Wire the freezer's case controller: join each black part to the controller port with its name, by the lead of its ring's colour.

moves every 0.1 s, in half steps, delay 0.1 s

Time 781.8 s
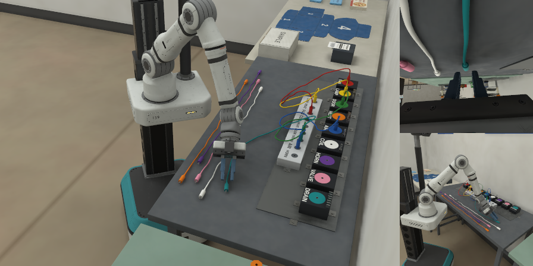C536 R526743509491558419599500488021e503629593

R498516492
R498510496
R499504498
hold
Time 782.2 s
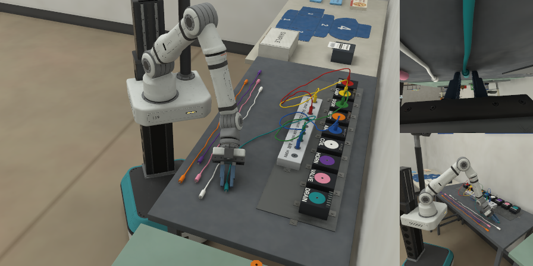C536 R526747506491558419599500488021e504632590

hold
hold
R501500502500500500479
hold
hold
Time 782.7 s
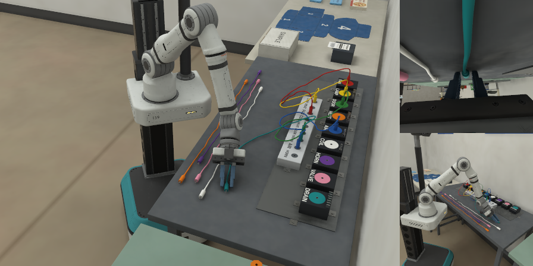C536 R526747506491558419599500488019e504632590

hold
hold
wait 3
R500490500
R500478500
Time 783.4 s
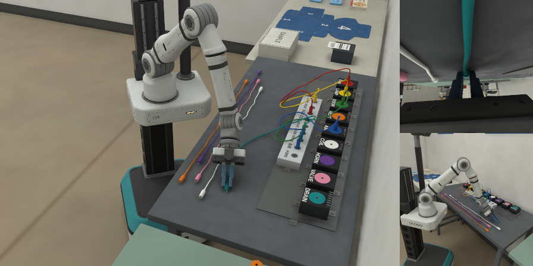C536 R526747506491558419599500488012e504632590

R503464501502502499500
R505454502504506500500
R508442502509514500500
R511434503514520497500
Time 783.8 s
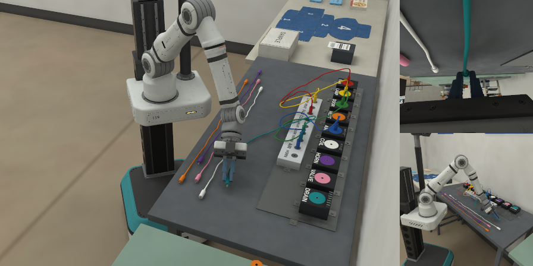C536 R527739506488560421599500485012e502628594

R518430504519526494500
R522430506524532494500
R527426508529540491500
R531422511531546485500
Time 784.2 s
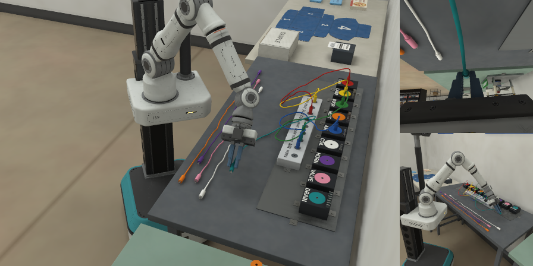C536 R530724507475571434594500465012e500622600

R537426509534550479500
R542436507537552475500
R548452501535556472500
R552466495532558467500
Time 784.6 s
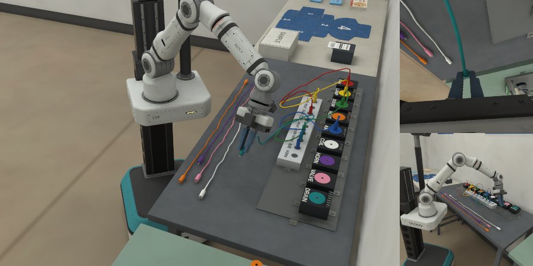C536 R539708509469589466574500433012e501624598

R555482488527558462500
R557494483524558460500
R559502479518560458500
R563502477515560456500
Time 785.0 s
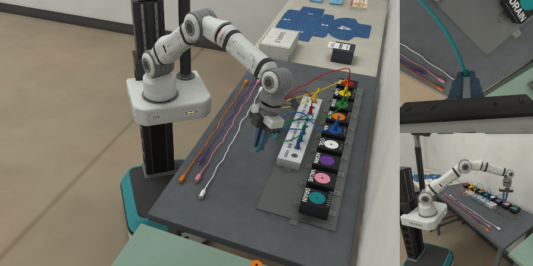C536 R551705507487599494539499408012e505636587

R567500473509558454500
R573498467505558454500
R576498461500560454500
R582498453495560453500
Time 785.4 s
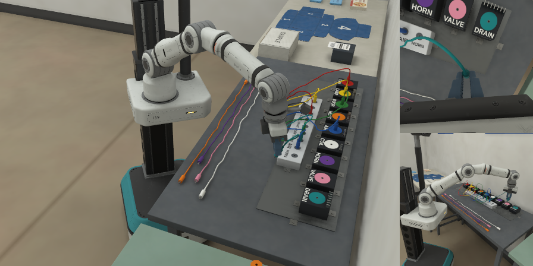C536 R566705500519598499496500400012e505643579

R582500450488556457500
R582508450485554460500
R575524454485546467500
R562542459487536475500
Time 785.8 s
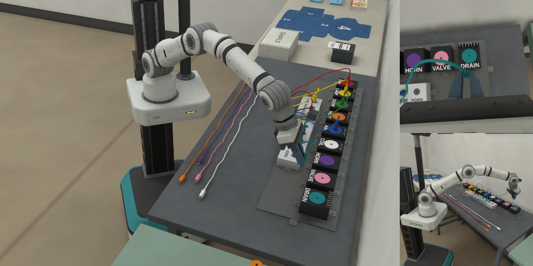C536 R583706490544587480457500410012e506645579

R548560467490522485500
R538572477492512490500
R525568484495506496500
R515554490
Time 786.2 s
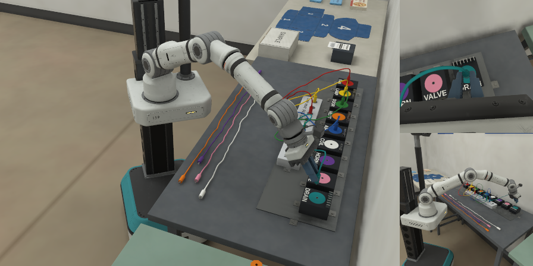C536 R593719484549581468444501417012e511652577

R508536493
R505522497
R504510498
hold
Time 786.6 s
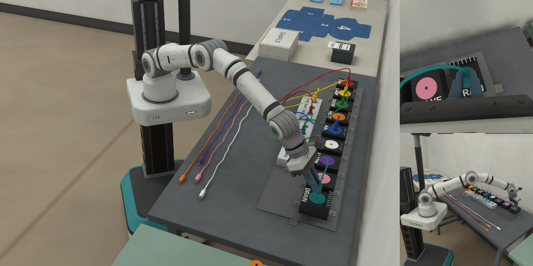C536 R595726482549581467444500417012e513658575

hold
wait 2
R498498501499500498500
R498498501498500496500
R497498504497500495500
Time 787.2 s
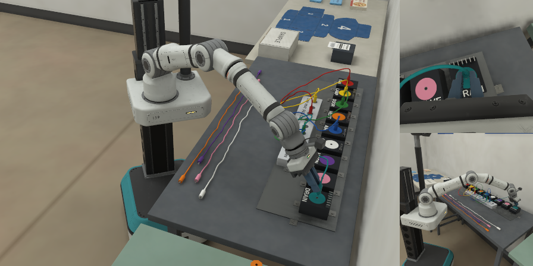C536 R595726482549580467444500417012e513658575

R497498504495500496500
R496498502495500496500
R496498502497500495500
hold
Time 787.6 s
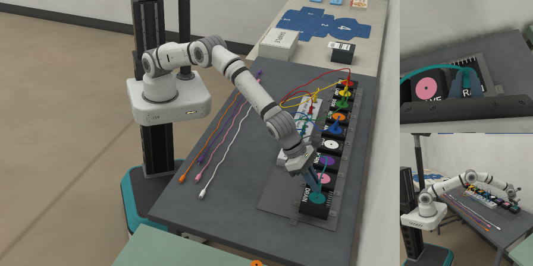C536 R594726483552578464444500417012e512655576

hold
R500500500
hold
R500500500
R500506500
R501512502
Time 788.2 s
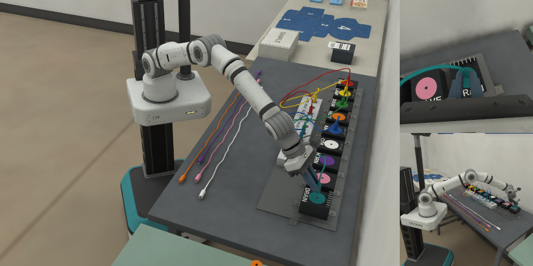C536 R594726483553577464444500417012e512654576

R501516502
R501518502
R501520502
R501520502
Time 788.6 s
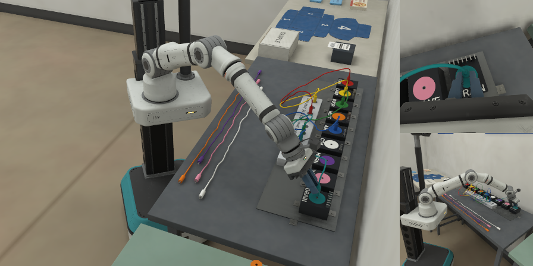C536 R594729483553577464444500417012e512656576

R500522500
R500528500
R498530501
R500532500
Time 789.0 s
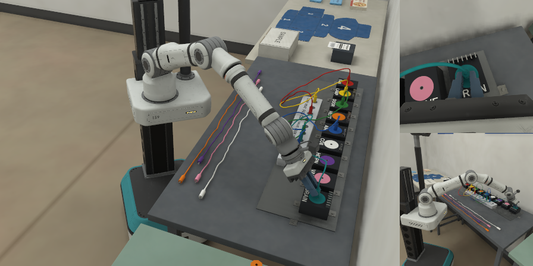C536 R595732483554576464444500417012e512657575

R500532500
hold
hold
R498520501
R498512501
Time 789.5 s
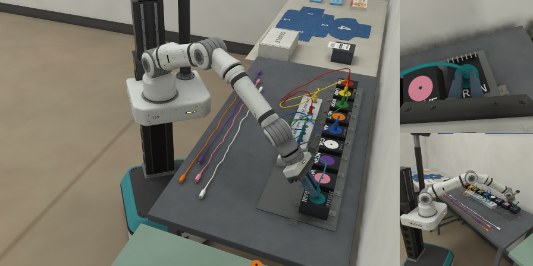C536 R595732483554575463444500417012e513657575

R498504501
R498498501
R498496501
hold
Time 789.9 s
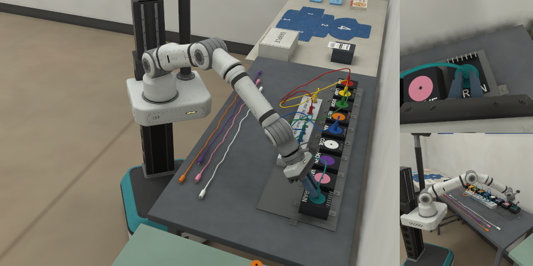C536 R595732483553577464444500417012e513657575

hold
R498496501500500500517
hold
hold
hold
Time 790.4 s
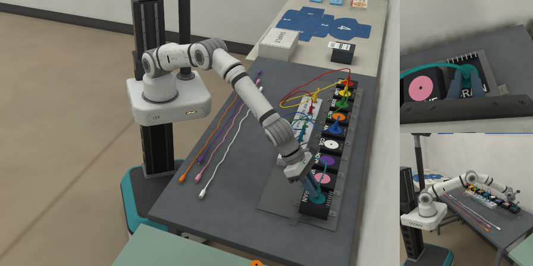C536 R595732483553577464444500417020e513657575

hold
hold
R498496501
R494490506
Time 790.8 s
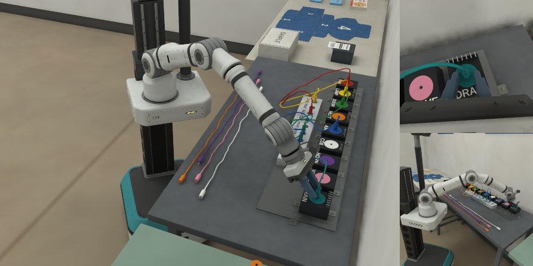C536 R595732483553577464444500417029e512657575

R487476509
R478460514
R468440520
R456424528501500502500
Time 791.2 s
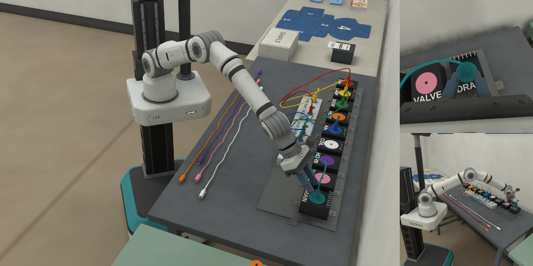C536 R591726485553577464444500417029e510651577

R442418536503500505500
R427422542508500510500
R415436549510500515500
R404454554512502518500
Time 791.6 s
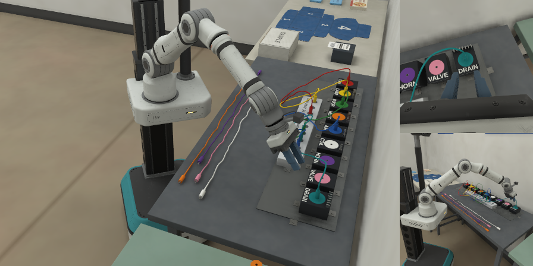C536 R578709493550580467444500417029e502635585

R408470566517506523500
R421484580522510527500
R442492598523516529500
R467496614523522529500
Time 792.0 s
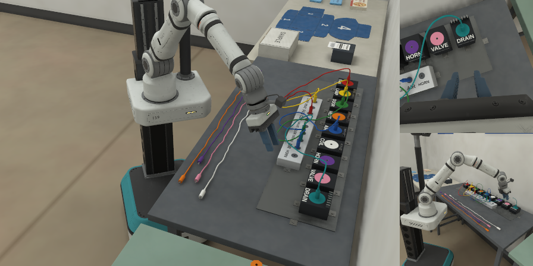C536 R559704508534591475439501421029e493622596

R489498627524528528500
R504500632526532527500
R511500637530534525500
R514498643531536524500
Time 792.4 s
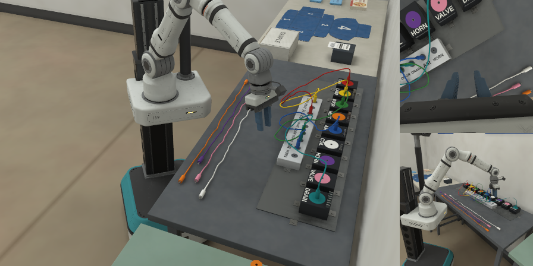C536 R557703535512598487424500435029e493615608

R515498644532536521500
R517498643533536518500
R515498644535536518500
R516498646536536517500
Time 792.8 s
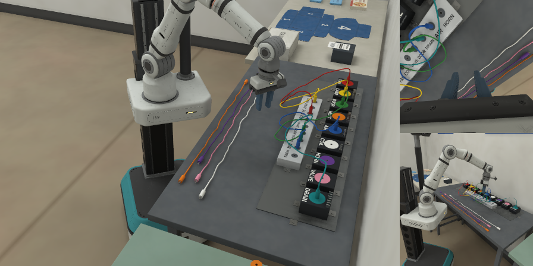C536 R560703565497600508409500458029e496613616

R518498645537536514500
R518500645537536509500
R517504643538536507500
R517510643539536504500
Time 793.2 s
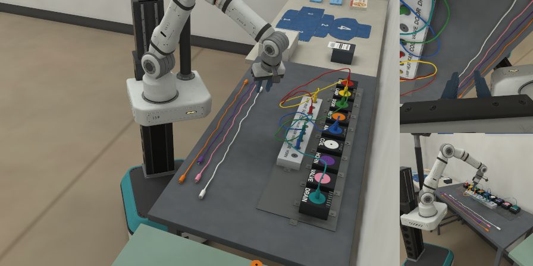C536 R563702596494594535402500483029e497611623

R518522638538536502500
R518534634537534500500
R516544630536534499500
R514554627534534495500
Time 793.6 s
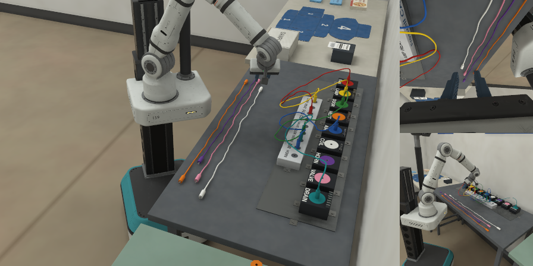C536 R567708625504581558400500508029e497610628

R513560620533532493500
R514564613530530493500
R512570598526526493500
R509574579519522494500
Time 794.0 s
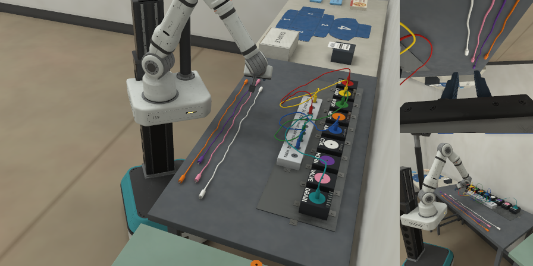C536 R570721650522566572404500530029e501611631

R507570555513516495500
R503562535510510497500
R501550518
R501534506502502499500
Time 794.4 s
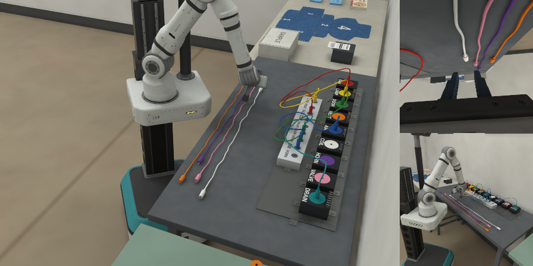C536 R571735660532558575408500539029e512617630

R501518502
R500508500
hold
hold
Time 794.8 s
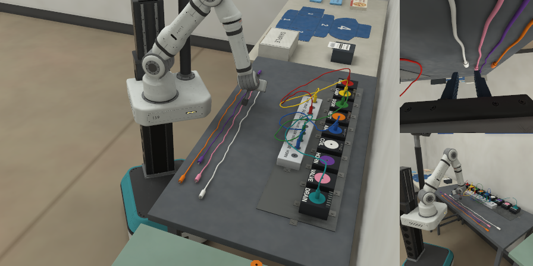C536 R571738661532557575408500539029e516620629

hold
R504502507500500500492
R507506517
R512514530500498500500
R518518541
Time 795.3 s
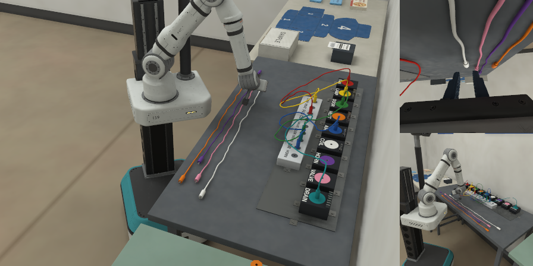C536 R572739663532557575408500539021e517620630

R519522540500498500500
R515522535500498500500
R509524525
R506522515
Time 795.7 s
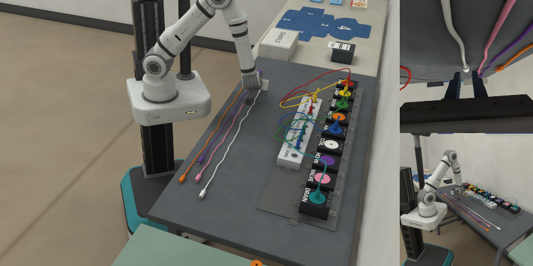C536 R575744671531557576407500538021e523624634

R503516505
R501508502
R501504502
hold
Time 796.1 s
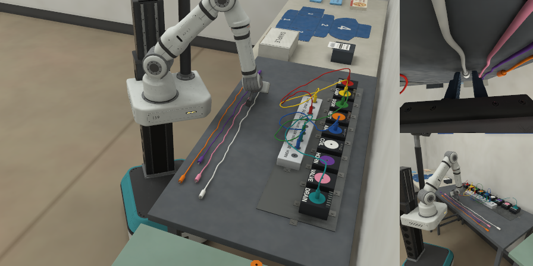C536 R576747673531557576407500538021e526627635

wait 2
R499500498500500500479
hold
R500500500
hold
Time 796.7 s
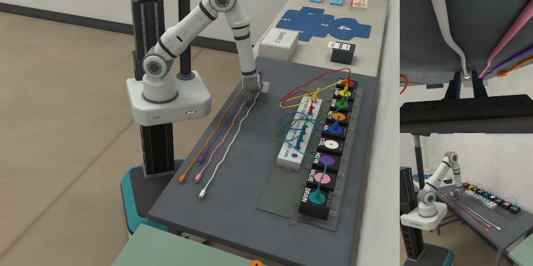C536 R576747672531557576407500538016e527627635

hold
hold
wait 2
R500490500
R500478500
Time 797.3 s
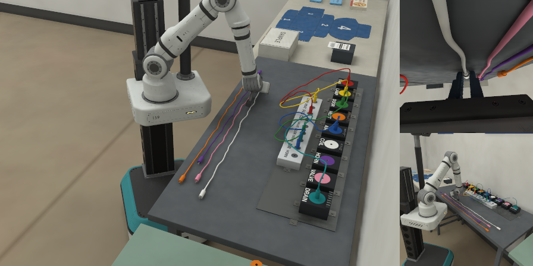C536 R576747673531557576407500538011e526626635

R503462494496496502500
R507446485490492503500
R514426472482488505500
R520410462475484509500
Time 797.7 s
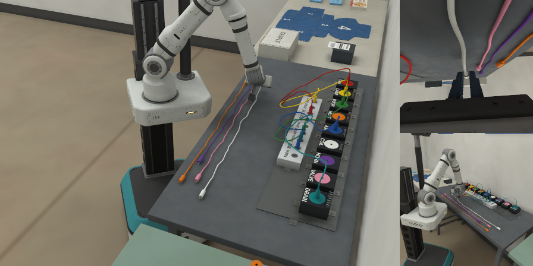C536 R577738670527562574406500534011e520621636

R529404448465480510500
R533406436457474510500
R536418428453470510500
R538434420447470508500
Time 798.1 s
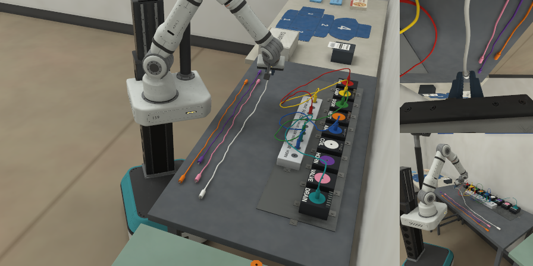C536 R583718658511581558402501518011e507612639

R542456413442468507500
R544474410440466503500
R546490409437464498500
R546500404437464493500
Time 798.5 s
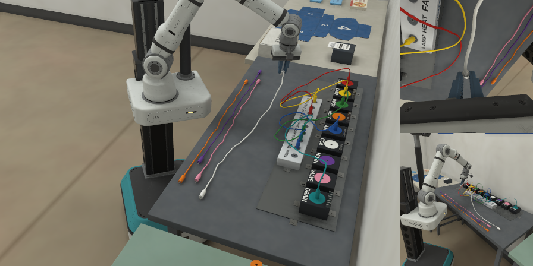C536 R592709640499598520400500494011e509613641

R546504404437462489500
R548504403438462486500
R545506407440464482500
R542512411447466481500
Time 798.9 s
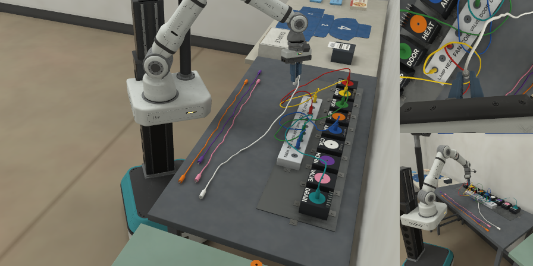C536 R603708619509597475405501468012e513615643

R538528420456472483500
R533546432466478484500
R525564450478484489500
R518574465488490495500
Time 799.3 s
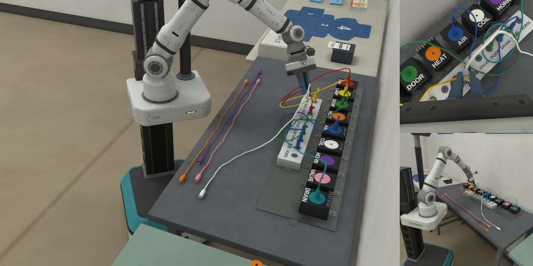C536 R611714603527583452413500451012e515617642

R510570476
R506556485
R502536492
R503522496
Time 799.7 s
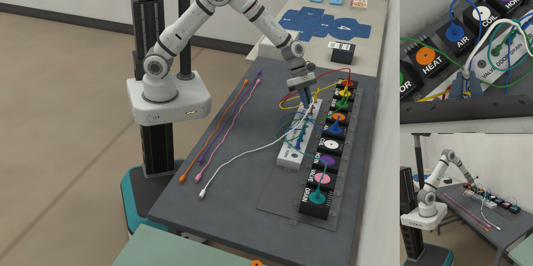C536 R613727598530581450414500449012e523623639

R501510497
hold
hold
hold
R506502506
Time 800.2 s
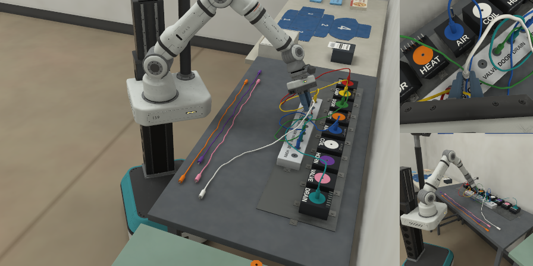C536 R614729597530581450414500449011e524624638

R508506511
R508510510
R504512503
R500512500
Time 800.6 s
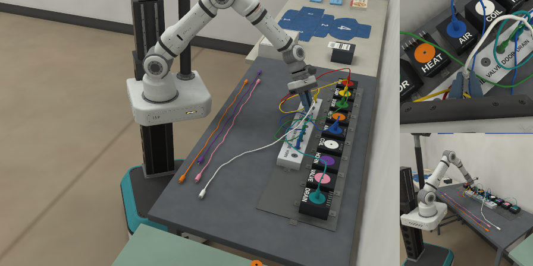C536 R615731599529581450414500449012e526625639

R500512500
R497508499
R494502494
R484500484
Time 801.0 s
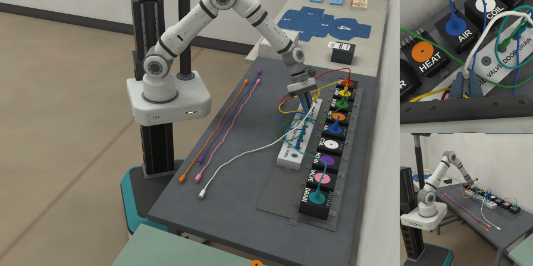C536 R615733599529581450414500449011e527626639

R477500474
R475498470
R478498476500500500500
R490500490
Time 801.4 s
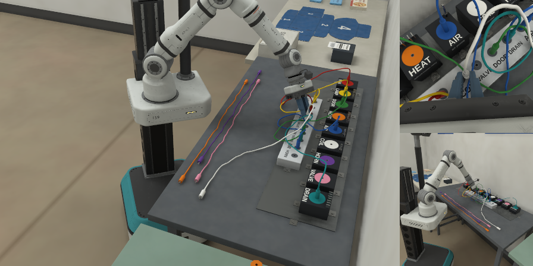C536 R610732593530581450414500449012e524625636

R501500502
R512500514
R518500520
R518498520
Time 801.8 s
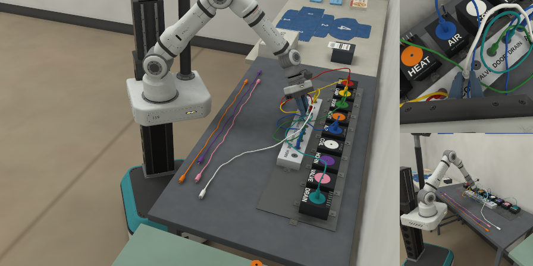C536 R611733594530581450414500449012e524624636

R513498516
R508498510
hold
hold
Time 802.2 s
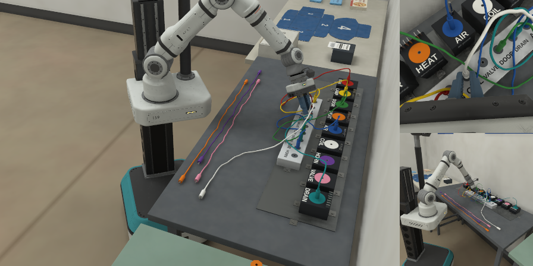C536 R613732597530581450414500449012e526625638

hold
R499502498
R499506498
R499512498
R500518500
R500524500
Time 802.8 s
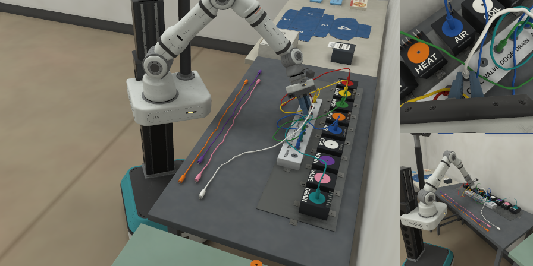C536 R613733597530581450414500449012e526626638

R499528498
R499532498
R499534498
hold
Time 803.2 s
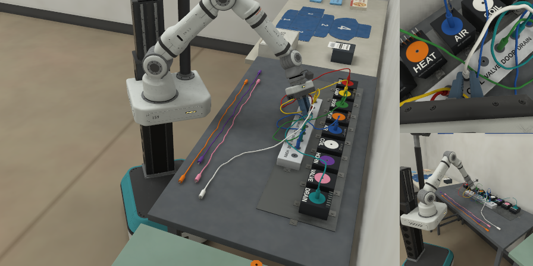C536 R614735597531580449414501449012e527627638

hold
R499520498
R499512498
R499504498
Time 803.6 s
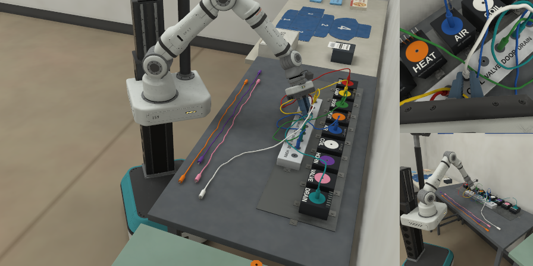C536 R614735597531580449414500449012e527627638

R499498498
hold
hold
R499496498500500500518
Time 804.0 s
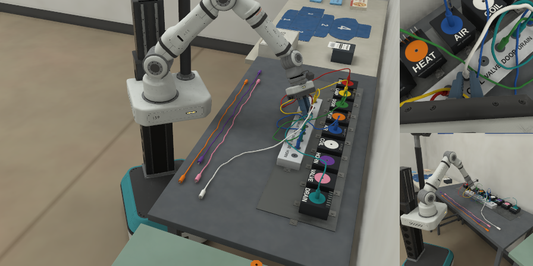C536 R614735597530581450414500449011e527627638

hold
hold
hold
hold
